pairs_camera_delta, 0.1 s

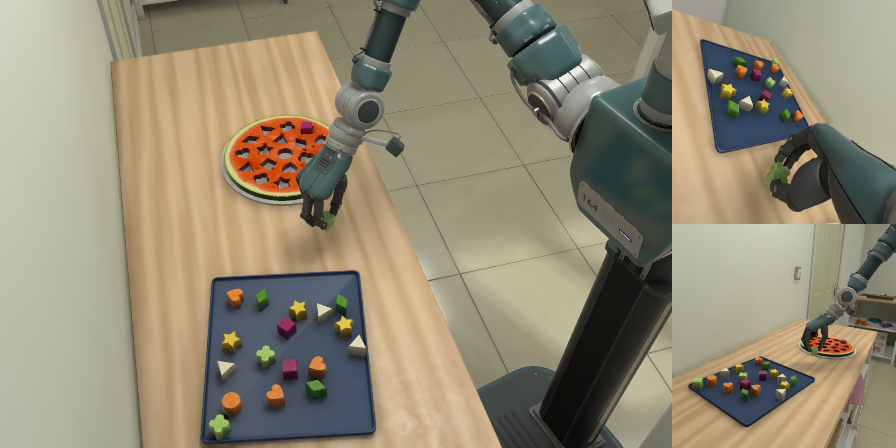R -18 -15 1332, 0 68 73, -68 54 -50, 19, tips 15 30 124, 24 64 125, 6 65 125, -10 42 57, -22 41 51. Base. Camera 1067, 0 -67 -74

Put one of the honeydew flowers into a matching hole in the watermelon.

position x=-15 y=-41 z=+35 rotation rx=+0.5 ry=+1.7 rz=+1.8 grip=-15 thumb thumb_x=+1 thumb_y=+12 thumb_z=-3 index index_x=-1 index_y=-6 index_z=-2 middle middle_x=+0 middle_y=-5 middle_z=-2 ring ring_x=+0 ring_y=+1 ring_z=-1 little little_x=+0 little_y=+1 little_z=+0 | base forward=+0 left=+0 turn_left=+0.0
